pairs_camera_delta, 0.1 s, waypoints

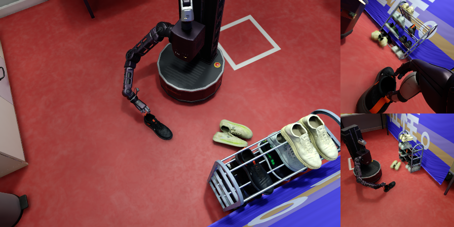R -178 -20 1786, 32 59 74, 70 39 -61, 40, tips 12 13 105, 20 65 105, 5 66 105, -8 34 55, -18 33 50. Base. Camera 1743, -7 -42 -90

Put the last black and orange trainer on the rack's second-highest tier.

position x=+0 y=+0 z=+1 grip=+1 thumb thumb_x=+0 thumb_y=+0 thumb_z=-1 index index_x=+0 index_y=+0 index_z=+0 middle middle_x=-1 middle_y=+1 middle_z=+0 ring ring_x=+0 ring_y=+0 ring_z=+0 little little_x=+0 little_y=+0 little_z=+0 | base forward=+5 left=-11 turn_left=+0.0
